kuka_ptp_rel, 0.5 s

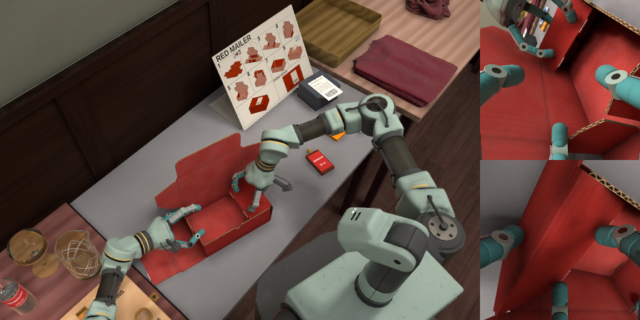R joints 90 29 -103 103 -110 70 144, 493 -48 74, 5 30 -95, 0 95 30, 73, tips 0 -46 147, 39 22 147, -38 22 147. L joints 54 54 -72 88 -45 58 128, 500 141 108, 8 -96 -25, -85 6 -52, 75, tips 0 46 147, 39 -23 147, -39 -23 146. Torso joints 328. Base. Camera -65 337 1185, 50 -32 -81, -54 -84 0

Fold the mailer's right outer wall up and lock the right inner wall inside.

R: PTP_REL {A1 0.47, A2 -7.57, A3 -4.83, A4 -5.72, A5 -1.96, A6 6.00, A7 0.40}
R: GRIP(54.1)
R: SET_thumb({thumb_x 0.0, thumb_y 3.3, thumb_z 0.0})
R: SET_index({index_x -4.1, index_y -1.8, index_z -1.4})
R: SET_middle({middle_x 4.0, middle_y -2.8, middle_z -2.4})
L: GRIP(83.9)
